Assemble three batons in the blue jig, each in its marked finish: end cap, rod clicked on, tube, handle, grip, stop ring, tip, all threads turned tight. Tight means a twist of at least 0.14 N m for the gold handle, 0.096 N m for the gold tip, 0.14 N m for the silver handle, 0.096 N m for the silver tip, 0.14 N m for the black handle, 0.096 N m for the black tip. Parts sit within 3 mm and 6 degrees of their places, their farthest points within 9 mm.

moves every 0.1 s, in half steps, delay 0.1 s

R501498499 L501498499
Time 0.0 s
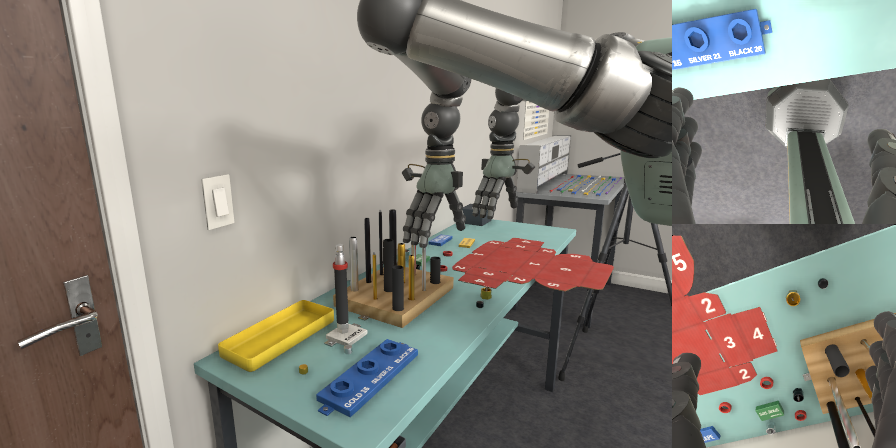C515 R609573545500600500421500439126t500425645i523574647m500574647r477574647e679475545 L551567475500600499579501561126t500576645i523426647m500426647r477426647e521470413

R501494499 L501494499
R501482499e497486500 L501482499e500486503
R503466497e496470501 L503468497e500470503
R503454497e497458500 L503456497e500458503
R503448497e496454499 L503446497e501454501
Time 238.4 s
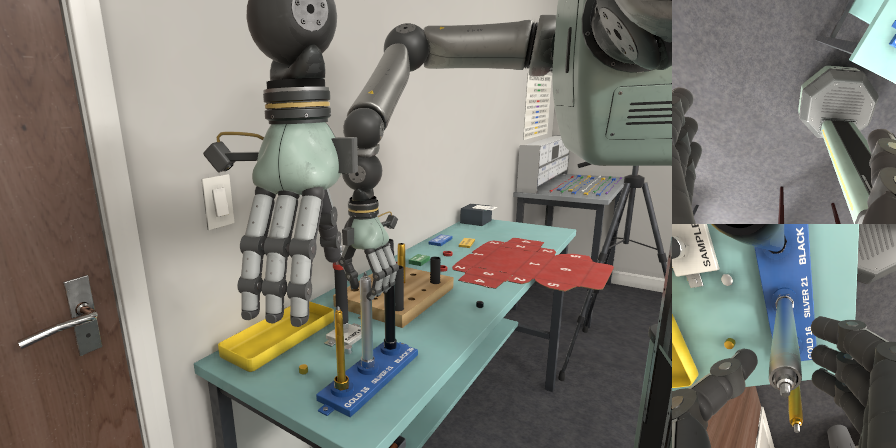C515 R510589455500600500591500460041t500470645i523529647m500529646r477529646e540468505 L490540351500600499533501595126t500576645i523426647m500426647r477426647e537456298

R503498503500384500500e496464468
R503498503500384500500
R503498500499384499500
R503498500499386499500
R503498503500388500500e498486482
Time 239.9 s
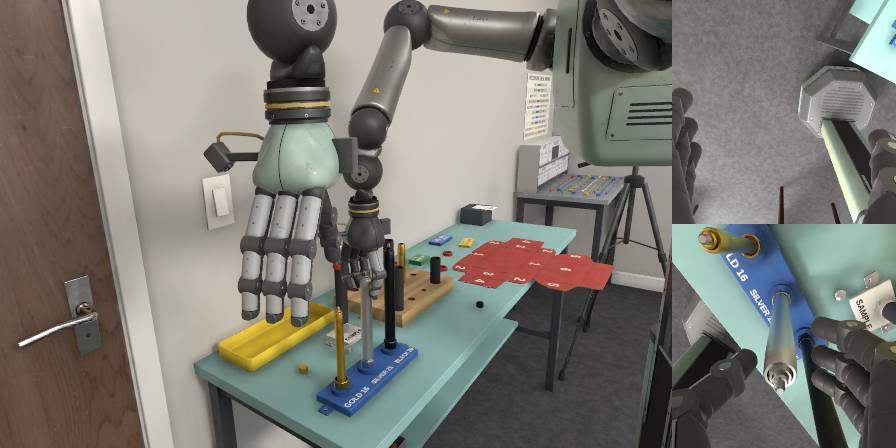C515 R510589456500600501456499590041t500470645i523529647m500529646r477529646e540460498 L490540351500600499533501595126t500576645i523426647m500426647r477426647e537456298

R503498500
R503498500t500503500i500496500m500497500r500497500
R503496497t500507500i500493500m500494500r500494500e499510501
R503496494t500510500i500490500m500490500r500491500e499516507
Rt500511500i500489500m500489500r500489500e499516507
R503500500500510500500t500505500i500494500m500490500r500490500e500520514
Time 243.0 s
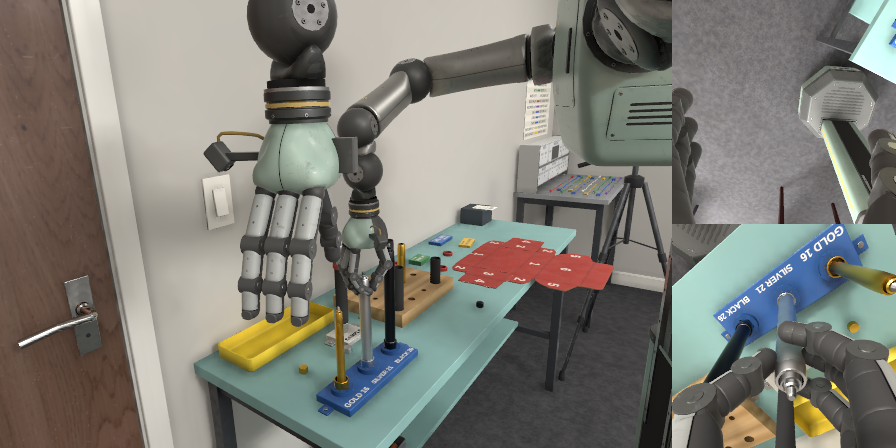C515 R510588455500600500401500483017t500486644i523506644m500521647r477508644e544487514 L490540351500600499533501595126t500576645i523426647m500426647r477426647e537457298

R504500501500550500500i500502501r500501500
R504502501500522500500t500504499i500502501m500487496
Rm500485495r500501500
Rr500502501
hold
Rt500503499m500492498r500501500
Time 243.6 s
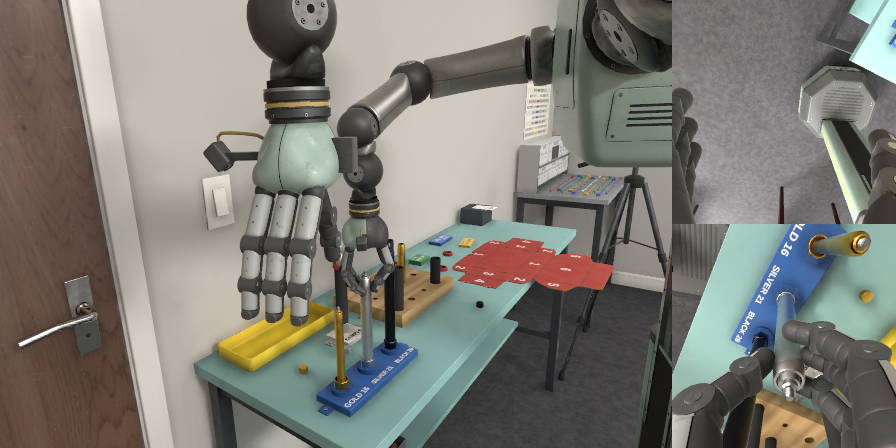C515 R511588455500600501400500507019t500484645i523508645m500520648r477509645e544488514 L490540351500600499533501595126t500576645i523426647m500426647r477426647e537457298

R503500503500500500500t500501500m500499500r500499500
Rt500500499m500501500r500499499
Rt500499500i500501500m500501500r500500499
R503500503500488500500i500502500m500501500r500501500
R501500501500468500500t500499500i500502500m500501500r500502500
R501500501499442501500t500495500i500505500m500504500r500505501
R501498501499412499500t500490500i500512501m500507499r500511501e494474492
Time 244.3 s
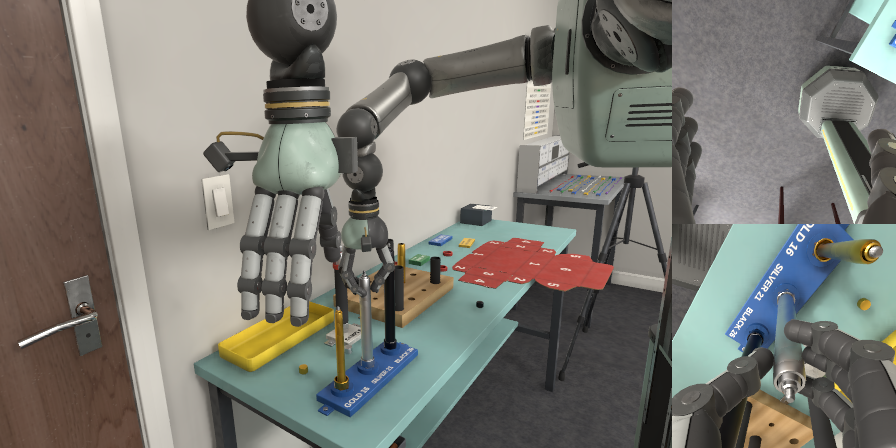C515 R510589455500600501402500482023t500482645i523511645m500523648r477511644e544487514 L490540351500600499533501595126t500576645i523426647m500426647r477426647e537457298

R501498501499392499500i500513502m500506499r500512502
R500498500500386500500t500494500m500502499r500510501e490464482
R501498499500386500500i500506501m500499500r500506501
R501496499499386499500m500497500
R503498500499384499500e493466482
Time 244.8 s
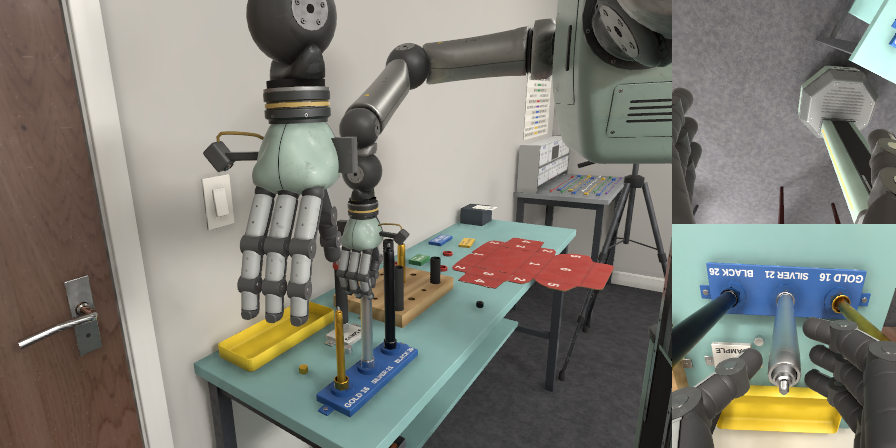C515 R510589455500600500467501406035t500474645i523524647m500527647r477524646e542478511 L490540351500600499533501595126t500576645i523426647m500426647r477426647e537456298

R503498503500384500500
R504498501500386500500
R503498500499384499500e494468477
R504498501499384499500
R504498501500386500500
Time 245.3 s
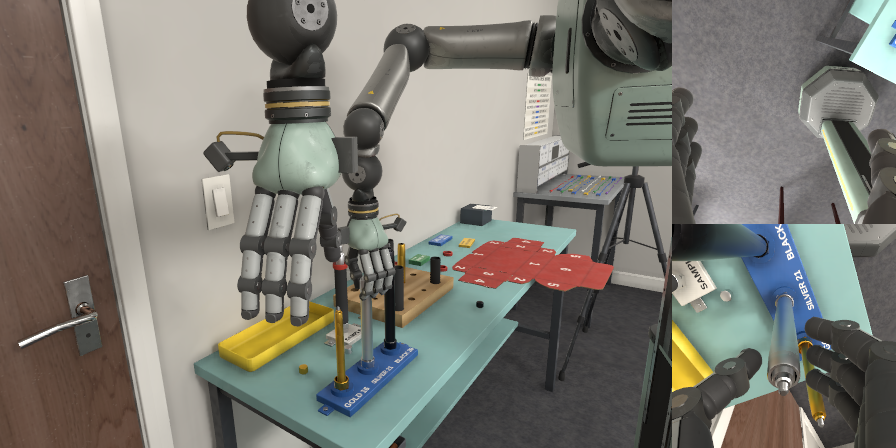C515 R510589455500600500568500427034t500474645i523524647m500525647r477524646e540469505 L490540351500600499533501595126t500576645i523426647m500426647r477426647e537456298

R501498501500384500500e496462468
R501498501500384500500
R503498503500384500500
R504498501499384499500e498486482
R504498501500386497500e499498493
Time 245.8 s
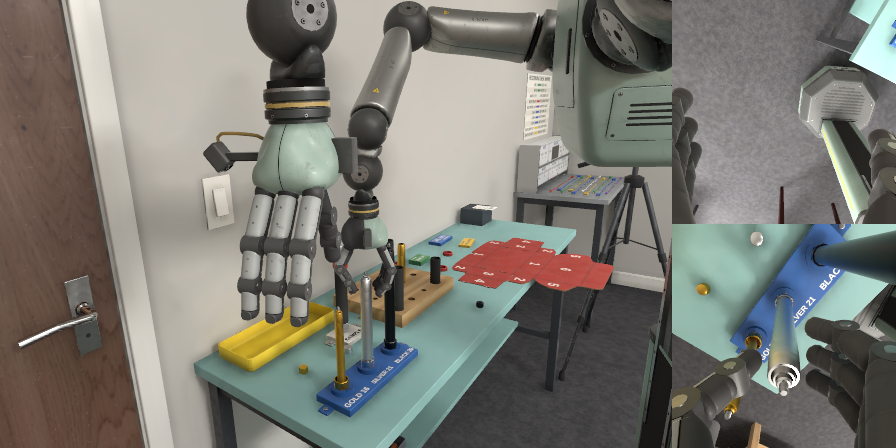C515 R510589455500600500596500528034t500474645i523524647m500525647r477524646e540460498 L490540351500600499533501595126t500576645i523426647m500426647r477426647e537457298

R503500503500386500500e499502496
R501498501500384500500e499502496
R501498501500382500500e499504499
R503498500499384499500e499508501
R503498500499386499500e499506499
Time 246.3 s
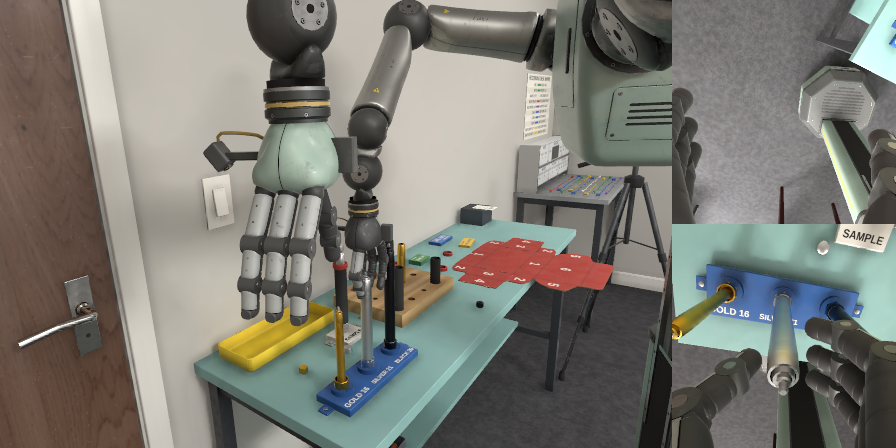C515 R510589455500600500520500598034t500474645i523524647m500525647r477524646e539460498 L490540351500600499533501595126t500576645i523426647m500426647r477426647e537456298

R503498503500398500500e500512508
R503500503500422500500e500522517
R504500501500450500500e500522517
R503498503500478500500
R501498501500494500500
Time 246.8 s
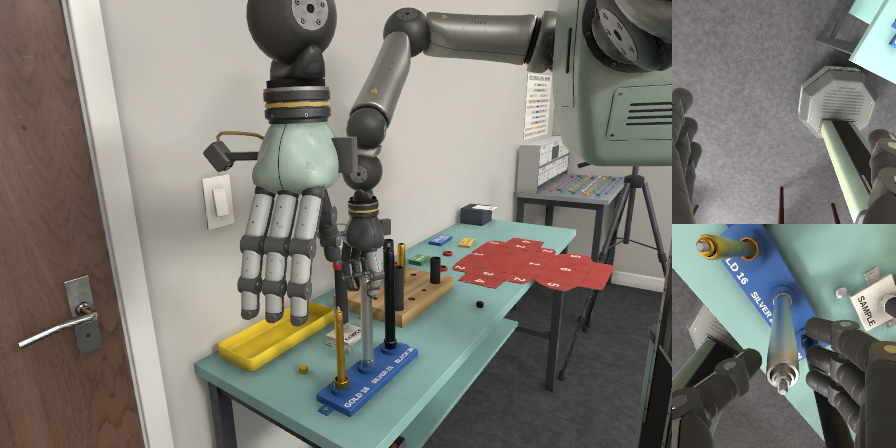C515 R510589455500600500459500591034t500474645i523524647m500525647r477524646e540464502 L490540351500600499533501595126t500576645i523426647m500426647r477426647e537456298

hold
R503498500
Rt500503500i500497500m500496500r500497500
R504498499t500507500i500493500m500493500r500494500e500510506
R504498499t500510500i500490500m500490500r500491500e500516508
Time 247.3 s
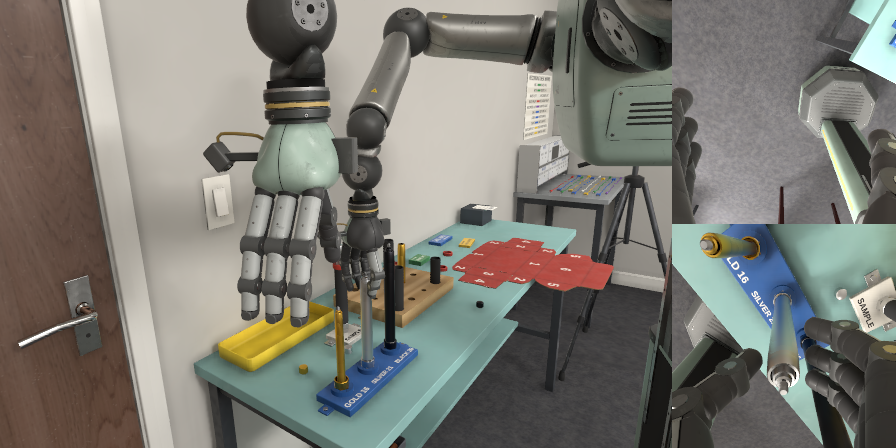C515 R510588455500600500459500591028t500476645i523522647m500522647r477522646e540464502 L490540351500600499533501595126t500576645i523426647m500426647r477426647e537456298

Rt500505500i500495500m500494500r500495500e500514508
R503498500500510500500t500505500i500495500m500494500r500495500
R503500500500530500500t500506498i500497499m500495498r500498499
R503500500500558500500t500519491i500490496m500488495r500492496
R501500501500590500500t500530483i500485493m500481492r500486494
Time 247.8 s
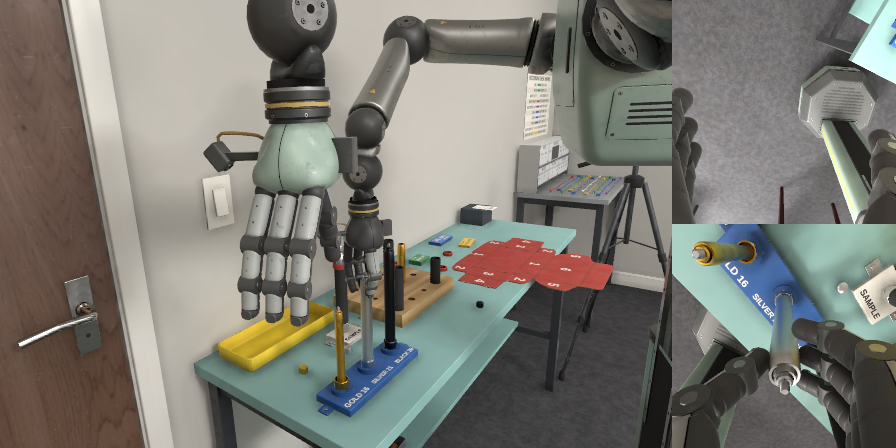C515 R510589455500600501489500599018t500484644i523510645m500520647r477512644e540468505 L490540351500600499533501595126t500576645i523426647m500426647r477426647e537456298

R501498501500610503500t500531482i500486493m500478491r500486494
R500498503500616503500t500528484i500490496m500473489r500489496
R501498501500614500500t500523488m500469488r500495499
R501498501500618500500t500518491i500499501m500468488r500499501
R501498501500616503500t500515493i500502502m500473491r500502502
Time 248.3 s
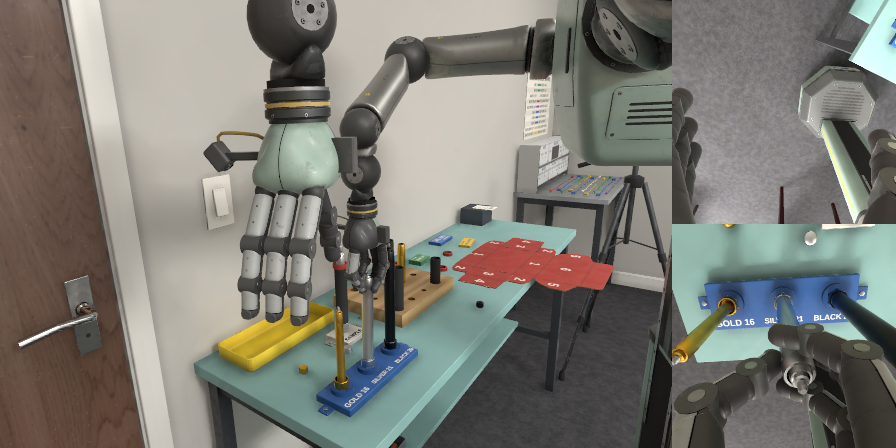C515 R510589455501600501577499564016t500491642i523498640m500525648r477500640e541478510 L490540351500600499533501595126t500576645i523426647m500426647r477426647e537456297

R501498504500618503500t500511495i500504503m500476493r500504502e506526514
R501498504500616503500t500507497i500506503m500478494r500506503
R503498503500616503500t500503499i500507503m500481495r500507503e504524507
R504500504501618501500t500501500i500507503m500483496r500507503
R504502504501618501500t500501500i500506502m500485496r500506502
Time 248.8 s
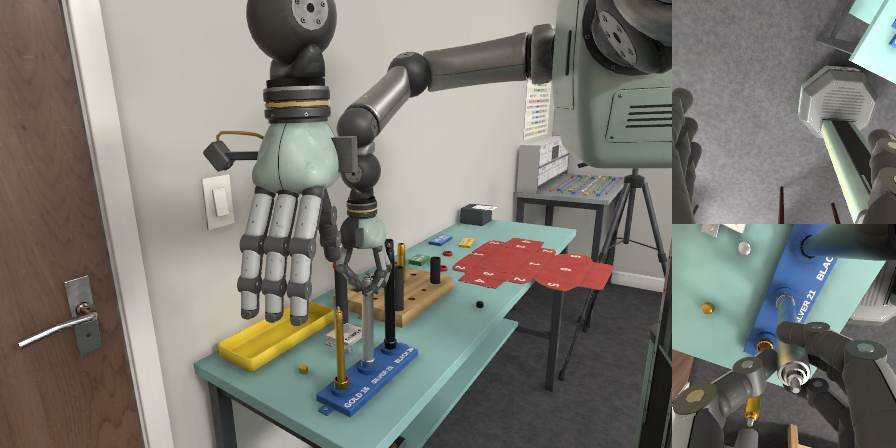C515 R509588456500600501592500460018t500486644i523506644m500522648r477507644e543485513 L490540351500600499533501595126t500576645i523426647m500426647r477426647e537456298

R506500503500616503500t500502499m500487496e503520503
R506500503500618503500t500502499i500503501r500503501e499496499
R506502503500616500500t500504498i500501500m500486495
R506500500500618500500t500508497i500499499m500485495r500499499e499502496
R506500503500616503500t500513495i500496498m500484494r500496498e500502500
